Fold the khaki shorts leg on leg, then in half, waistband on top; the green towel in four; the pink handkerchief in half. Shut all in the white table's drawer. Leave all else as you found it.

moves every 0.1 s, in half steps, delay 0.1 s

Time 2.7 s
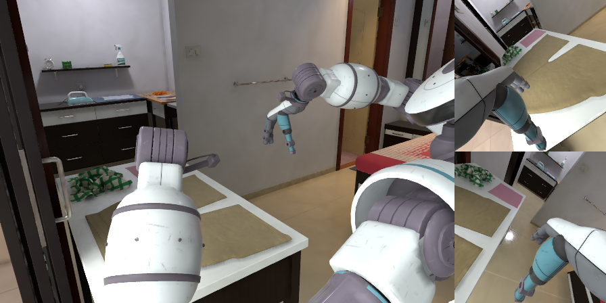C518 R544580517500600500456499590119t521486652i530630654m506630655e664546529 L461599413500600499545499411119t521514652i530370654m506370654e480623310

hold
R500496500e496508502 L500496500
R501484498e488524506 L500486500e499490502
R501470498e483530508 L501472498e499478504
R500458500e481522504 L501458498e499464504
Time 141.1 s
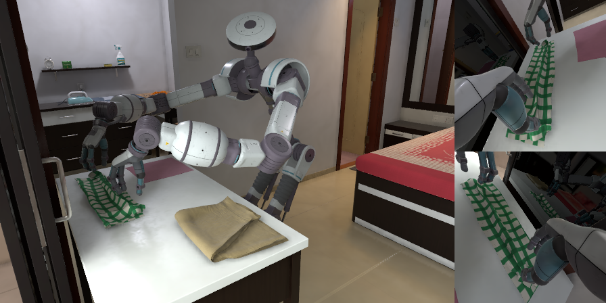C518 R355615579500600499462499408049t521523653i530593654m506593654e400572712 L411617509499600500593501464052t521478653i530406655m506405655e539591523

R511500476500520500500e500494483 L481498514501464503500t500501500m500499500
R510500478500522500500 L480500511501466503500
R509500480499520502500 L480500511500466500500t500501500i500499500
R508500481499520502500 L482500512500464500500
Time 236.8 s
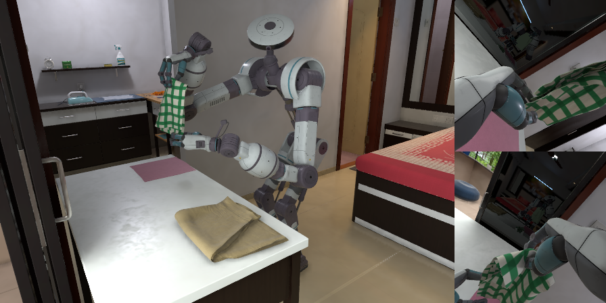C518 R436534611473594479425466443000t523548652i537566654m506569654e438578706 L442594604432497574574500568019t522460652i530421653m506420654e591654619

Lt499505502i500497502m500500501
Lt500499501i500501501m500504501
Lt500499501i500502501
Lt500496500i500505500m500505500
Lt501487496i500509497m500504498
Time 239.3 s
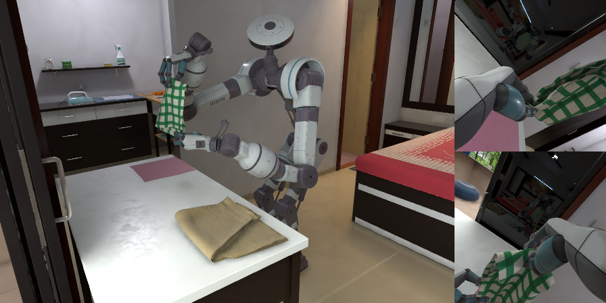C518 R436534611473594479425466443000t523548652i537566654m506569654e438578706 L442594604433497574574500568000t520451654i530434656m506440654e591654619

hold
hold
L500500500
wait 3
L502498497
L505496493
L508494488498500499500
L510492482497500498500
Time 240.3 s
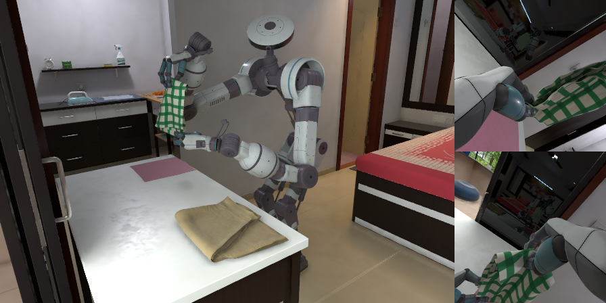C518 R436534611473594479425466443000t523548652i537566654m506569654e438578706 L443593603432497574574500568000t520451654i530434656m506440654e591654618

L514486476494502498500
R501500498 L519482469492502497500
L522476461491502496500
R499500497 L524470458492502494500
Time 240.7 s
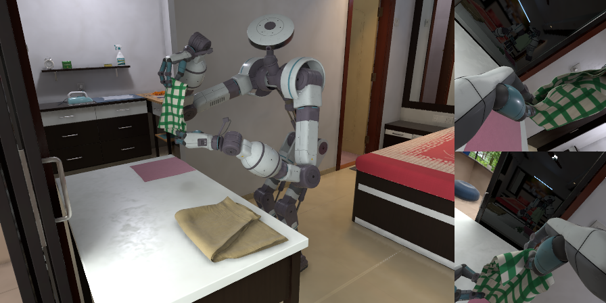C518 R436534611473594479425466443000t523548652i537566654m506569654e438578706 L445591599433500574574501567000t520451654i530434656m506440654e593652613

R499500497 L525462454489504495500
R499500497 L523460455489504495500
R499500497 L522456457487504494500m501511494
R498500496 L521454459487502494500
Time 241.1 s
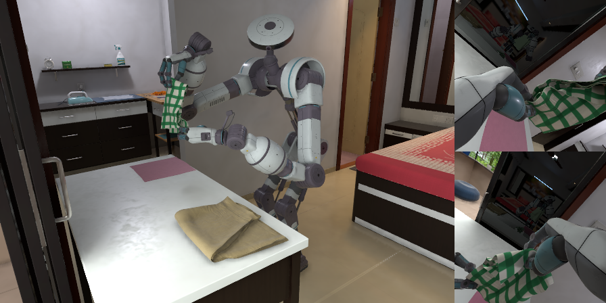C518 R436534611473594479425466443000t523548652i537566654m506569654e438578705 L450584590435508575576503565000t520451654i530434656m506440654e595646601

R499498494 L519450462487502494500
R501500496 L518450464487502494500
R501500496e495492504 L515444467481502492500e490454440
R499500494e492486512 L514438466477502491500
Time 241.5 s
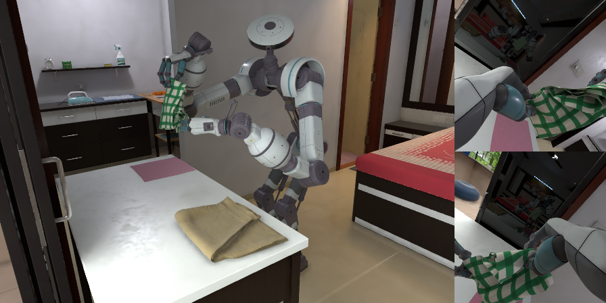C518 R436534610473594479425466443000t523548652i537566654m506569654e438578705 L455575582436518575577505564000t520451654i530434656m507439655e595638589

R497498493e488480514 L513430467474502492500
R499500494e488482514 L511428466474500492500
R499500494e493488507 L510424468472500491500
R497498493 L508418471472500491500
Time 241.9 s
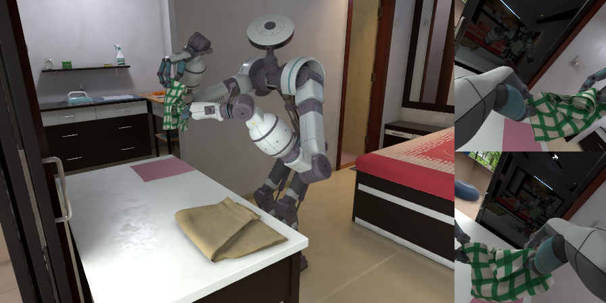C518 R436534609473594479425466443000t523548652i537566654m506569654e436575707 L457563575439534571578511562000t520451654i530434656m507438655e592627575

R498500492 L505418475472502491500
R497500493 L504418476475502490500
R499500494 L502420480475500490500
R497500493 L500420486474500492500
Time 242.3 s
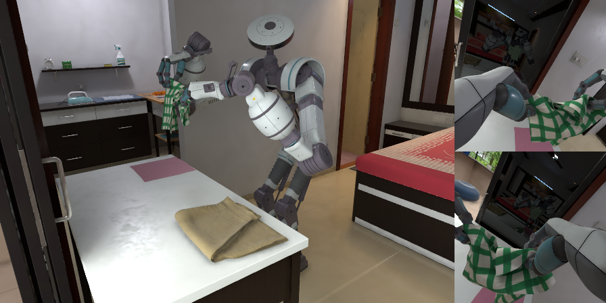C518 R435534607473594479425466443000t523548652i537566654m506569654e436574707 L459547569442551564580516558000t520451654i530434656m508438655e588610561

R498500492498498499500 L496426492474498492500
R497498493497496498500 L493428495475498495500
R496498492495494497500 L493432500476496496500
R496498492495494497500 L493432500476496496500
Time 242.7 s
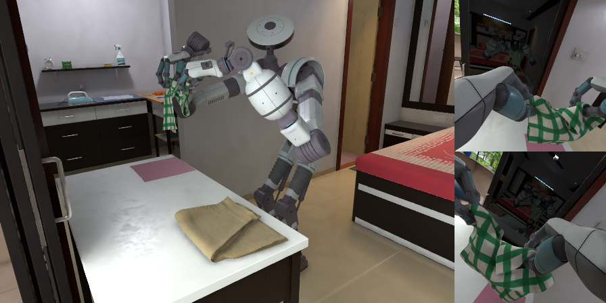C518 R435534605474594478426466442000t523548652i537566654m506569654e437574706 L458533566446564554580522556000t520451654i530434656m508438655e581593552

R494498491495494497500 L493432500478494497500
R494496491495494497500 L493434500478494497500
R494494488493494495500 L493436500478496497500
R495494487493492495500 L493436500476496496500
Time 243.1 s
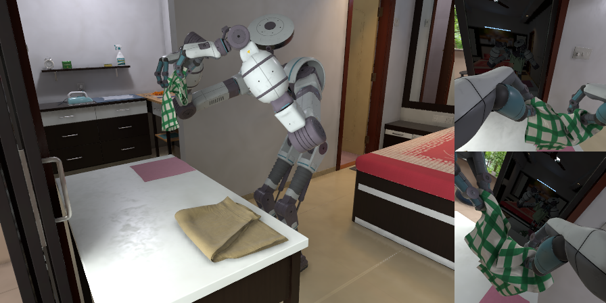C518 R434533603477594474427466440000t524548653i537566654m506568654e437576706 L457519566446574541579528554000t520451654i530434656m508438655e575580548

R495494487495492497500 L492440502478496497500
R494496488495494497500 L492444502481494496500
R495496489495496497500 L493452503482496498500
R494498491497496498500 L493458503484496499500
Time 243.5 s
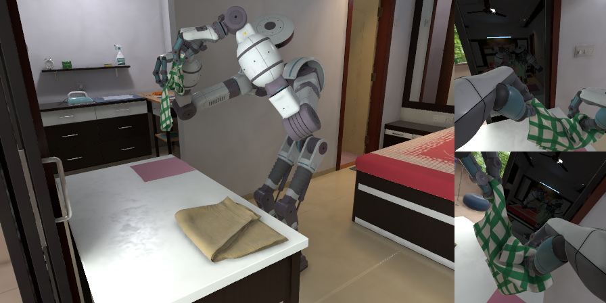C518 R433532601482593469429466438000t523548653i537566654m506568654e438577705 L455508565448581528579533552000t520451654i530434656m508439655e568567546

R496498492498496499500 L494468501487498498500
R497498493498496499500 L497474501491498499500
R498500496 L497482501496498499500
L500488500497498501500
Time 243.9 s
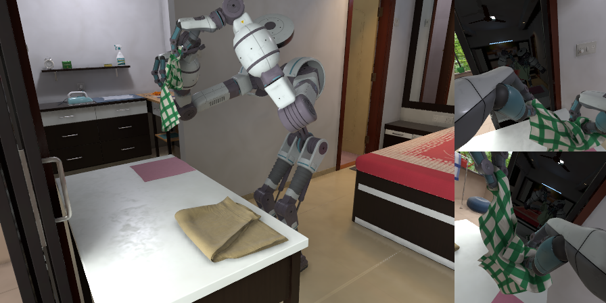C518 R432531599484593467430466437000t523548653i537566654m506568654e438577705 L454501565449584519579536550000t520451654i530434656m508438655e565559546

L500494500
R500500500500500500500
hold
hold
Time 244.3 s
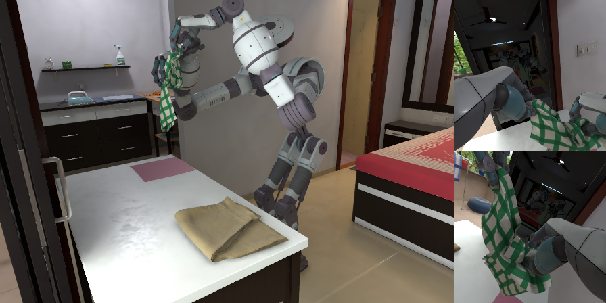C518 R432531599484593467431466437000t523548653i537566654m506568654e438578705 L453500565449584518578537550000t520451654i530434656m508438655e564558546

hold
hold
hold
hold
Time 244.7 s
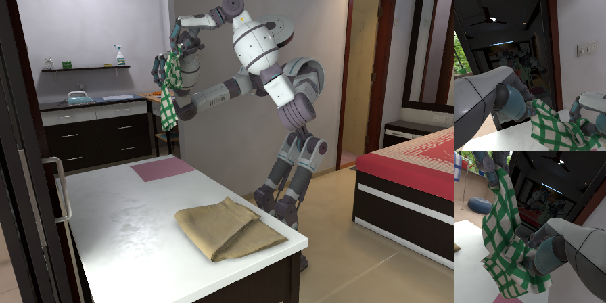C518 R432531598484593467430466437000t523548653i537566654m506568654e438578705 L453500565449584518578537550000t520451654i530434656m508438655e564558546

hold
hold
hold
hold
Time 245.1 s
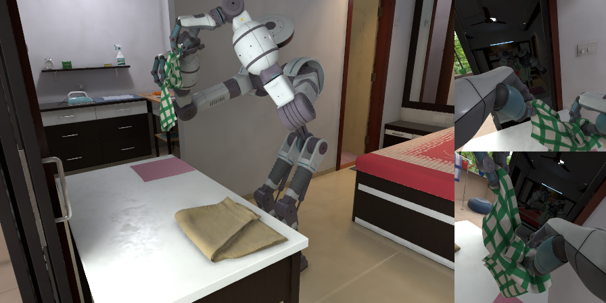C518 R432531598484593467430466437000t523548653i537566654m506568654e438578705 L453500565449584518578537550000t520451654i530434656m508438655e564558546

hold
hold
hold
hold
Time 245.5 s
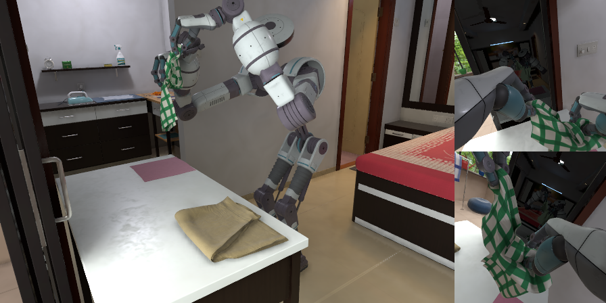C518 R432531598484593467430466437000t523548653i537566654m506568654e438578705 L453500565449584518578537550000t520451654i530434656m508438655e564558546

hold
hold
hold
Rt502528488i492484493m501491495
Rt500515495i493492497m500496498
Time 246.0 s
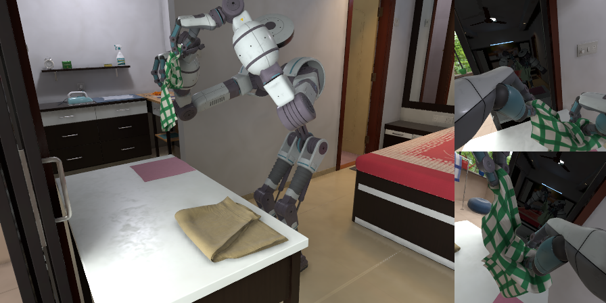C518 R432531598484593467430466437000t523548653i537566654m506568654e438578705 L453500565449584518578537550000t520451654i530434656m508438655e564558546

Rt499499500i495503500m500504500
Rt499493501i498507500m500508501
Rt499492501i498507500m500508501 L501498498
Rt499492501i498506501
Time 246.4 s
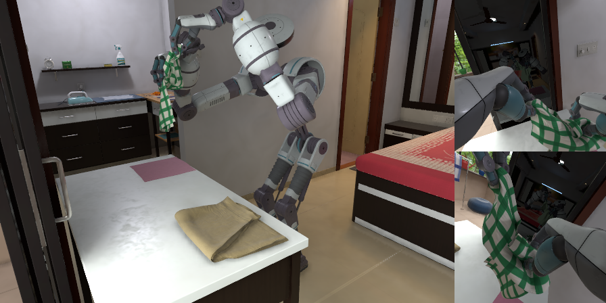C518 R432532598484593467431466437007t522545653i531572654m506573654e438578705 L454499565449584518578537550000t520451654i530434656m508438655e564558546

Rt500497500i499502500m500501500
hold
R500498500t500498500i501502500m500503500 L499498502
Rt501500500i501500500m500501500 L500496500
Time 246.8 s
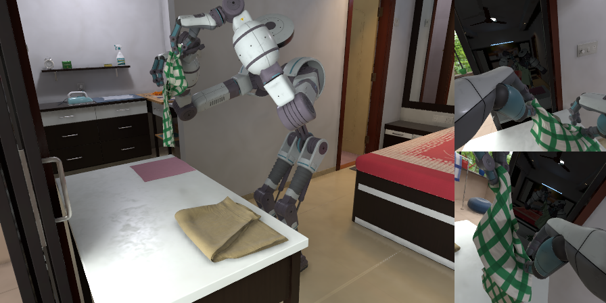C518 R432532599484593467431466437015t521540653i529576654m506575655e438578705 L454499565449584518578537550000t520451654i530434656m508438655e564558546

R499498502t500497500i501504500m500504500 L500494500
Rt500499500i500501500m500500499 L500492500
Rt500496500i500504500m500503500 L500490500
R499500502t500499500i500501500m500501500 L500490500
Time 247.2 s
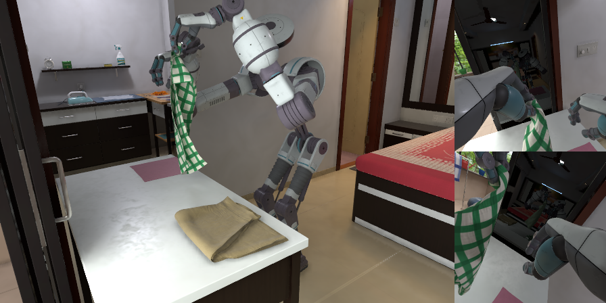C518 R432531599484593467431466437020t521538653i530579655m506578654e438577705 L454498565449584518578537550000t520451654i530434656m508438655e563557546

R497500505499498497500t500496500i500504500m500504500 L500490500497500501500
R494500508497498493500t500494500i500506500m500507500 L499490502493498503500
R490500515496498492500t500490500i500509500m500510500 L499486502492498504500
R486500524494498491500t500489500i500511500m500511500 L499482502492498504500
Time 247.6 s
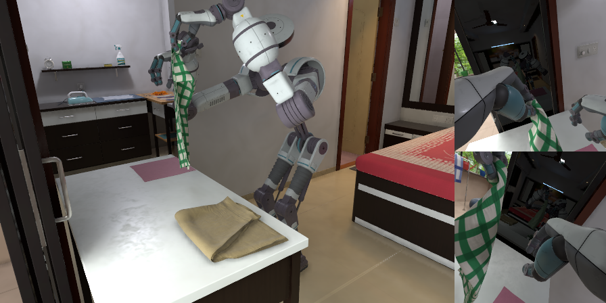C518 R432531600487593466430467436030t521533653i530584655m506584654e438578705 L453496565448584515577539550000t520451654i530434656m508438655e563556546

R482500534495496489500t500489500i500511500m500511500 L499478502493498503500
R480500540495496489500t500490500i500510500m500509500 L499476502493498503500
R475502546497496491500i500506500 L497474501492498504500
R472502551497496491500 L496472499494498505500
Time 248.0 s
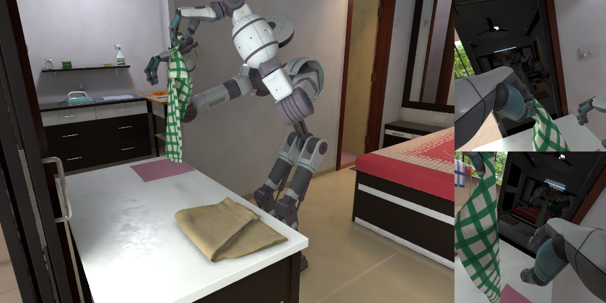C518 R428531606494592462430470436056t521520653i530597655m506597654e438581710 L453491565446583510576543549000t520451654i530434656m508439655e562553546

R470502557497496491500 L497470498494498505500
R469502559495498489500e493516549 L497468498492498504500
R471502556497498491500 L496470499493498503500
R473502550497498493500 L496474499495500504500
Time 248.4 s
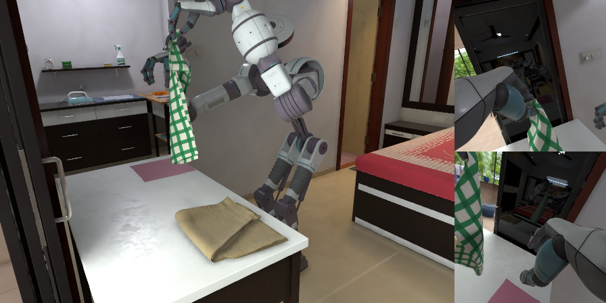C518 R422532617501591460429472435060t521518653i530598655m506598654e437585718 L452485564443582505574548547000t520451654i530435656m508439655e560550546

R481502535499498494500 L498482499496500502500
R487502523 L499490497
R496500509498500499500 L499494497
hold
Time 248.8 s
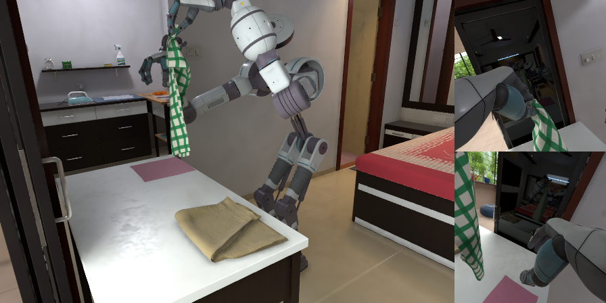C518 R419532624505591459429474434060t521518653i530598655m506598654e436587724 L452482564442582504573550546000t520451654i530434656m508438655e559547546

R500500500500500500500 L500498500499500502500
hold
hold
hold
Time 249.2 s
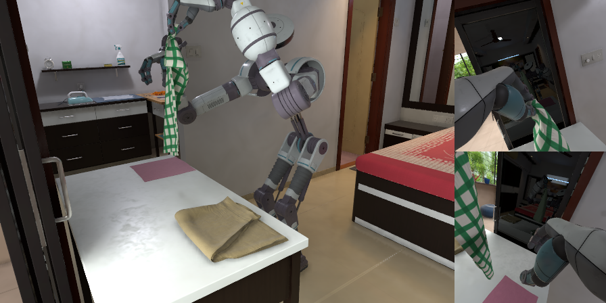C518 R419532624505591458429474435060t521518653i530598655m506598654e436587724 L452482564442581503573550546000t520451654i530435656m508438655e559547546

hold
hold
hold
hold
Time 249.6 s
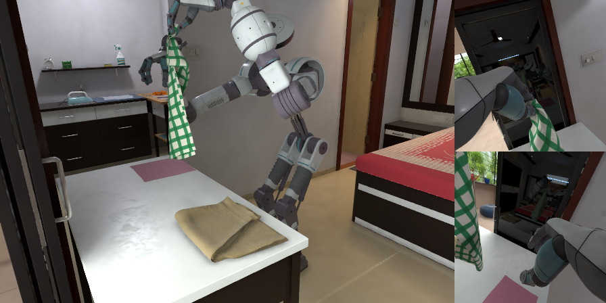C518 R419532624505591458429474435060t521518653i530598655m506598654e436587724 L452482564442581503573550546000t520451654i530435656m508438655e559547546

hold
hold
hold
hold
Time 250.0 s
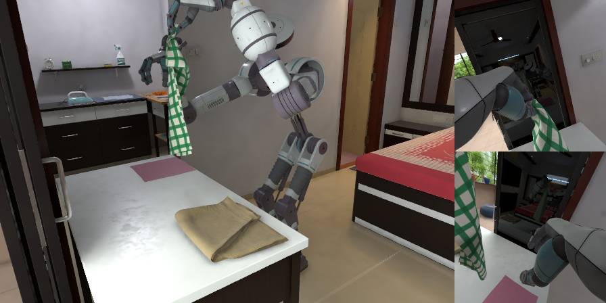C518 R419532624505591458429474435060t521518653i530598655m506598654e436587724 L452482564442581503573550546000t520451654i530435656m508438655e559547546

hold
hold
hold
hold
